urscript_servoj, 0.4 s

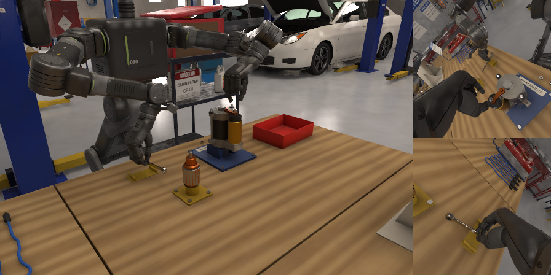R joints 82 43 -105 116 -115 101 -17, 374 -233 856, -1 15 -99, 5 -99 -15, 0, tips 15 40 125, 24 55 126, 7 55 125, -10 43 56, -22 42 51. L joints 85 16 -69 56 110 -91 -70, 531 39 1039, 0 0 -100, 38 93 0, 10, tips 15 -29 124, 15 -65 125, 7 -43 74, -10 -40 66, -22 -39 60. Torso joints 323. Base. Camera 1147 -740 1312, -64 66 -39, 72 69 -2
servoj([1.4246, 0.7567, -1.8374, 2.0196, -1.9984, 1.7616, -0.2944]) # right
rq_move(255) # right
set_thumb([0.015, 0.040, 0.125]) # right
set_index([0.024, 0.055, 0.126]) # right
set_middle([0.007, 0.055, 0.125]) # right
set_ring([-0.010, 0.043, 0.056]) # right
set_little([-0.022, 0.042, 0.051]) # right
servoj([1.4813, 0.2811, -1.2007, 0.9839, 1.9112, -1.5876, -1.2285]) # left
rq_move(228) # left
set_thumb([0.015, -0.029, 0.124]) # left
set_index([0.015, -0.065, 0.125]) # left
set_middle([0.007, -0.043, 0.074]) # left
set_ring([-0.010, -0.040, 0.066]) # left
set_little([-0.022, -0.039, 0.060]) # left
set_torso([0.323])
set_base([0.000, 0.000, 0.0000])

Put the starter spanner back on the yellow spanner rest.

servoj([1.3563, 0.8693, -1.7033, 1.9824, -1.7994, 1.6586, 0.1338]) # right
set_thumb([0.016, 0.055, 0.119]) # right
set_index([0.022, 0.047, 0.123]) # right
set_middle([0.006, 0.048, 0.121]) # right
set_ring([-0.011, 0.043, 0.055]) # right
set_little([-0.021, 0.041, 0.051]) # right
servoj([1.4801, 0.2814, -1.2011, 0.9849, 1.9108, -1.5867, -1.2285]) # left
set_index([0.014, -0.065, 0.125]) # left
set_middle([0.006, -0.043, 0.074]) # left
set_ring([-0.010, -0.040, 0.067]) # left
